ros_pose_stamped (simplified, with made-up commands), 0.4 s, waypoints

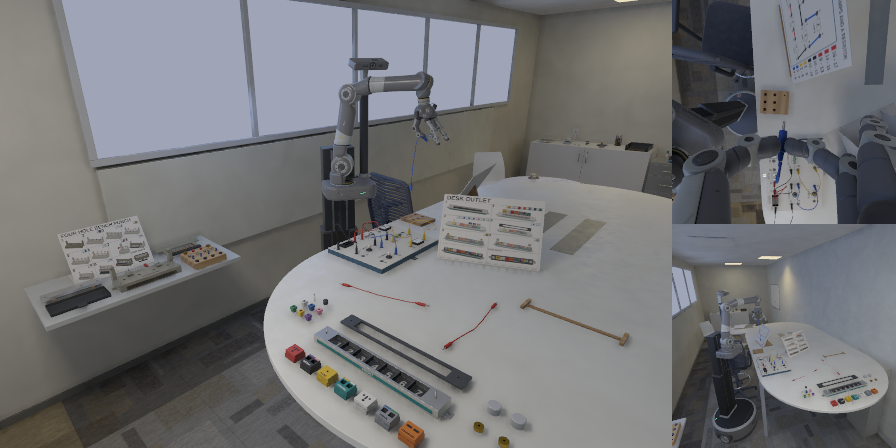R 307 392 475, -8 15 -99, 87 49 0, 4, tips 0 -16 159, 30 106 172, 0 11 161, -30 95 176. Base. Camera 2302 -458 798, -92 17 -35, 19 98 -2
pose: {position: {x: 0.3071, y: 0.3918, z: 0.4753}, orientation: {x: -0.501, y: -0.861, z: -0.045, w: 0.073}}
gripper: {position: 0.0036}
thumb: {thumb_x: 0.0000, thumb_y: -0.0164, thumb_z: 0.1589}
index: {index_x: 0.0303, index_y: 0.1059, index_z: 0.1717}
middle: {middle_x: 0.0000, middle_y: 0.0105, middle_z: 0.1607}
ring: {ring_x: -0.0303, ring_y: 0.0946, ring_z: 0.1759}
base: {forward: 0.0000, left: 0.0000, turn_left: 0.000}

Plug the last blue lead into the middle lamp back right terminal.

pose: {position: {x: 0.4271, y: 0.2768, z: 0.4799}, orientation: {x: -0.525, y: -0.851, z: 0.008, w: 0.004}}
gripper: {position: 0.0000}
thumb: {thumb_x: 0.0000, thumb_y: -0.0005, thumb_z: 0.1483}
index: {index_x: 0.0303, index_y: 0.1066, index_z: 0.1707}
middle: {middle_x: 0.0000, middle_y: -0.0135, middle_z: 0.1437}
ring: {ring_x: -0.0303, ring_y: 0.0952, ring_z: 0.1758}
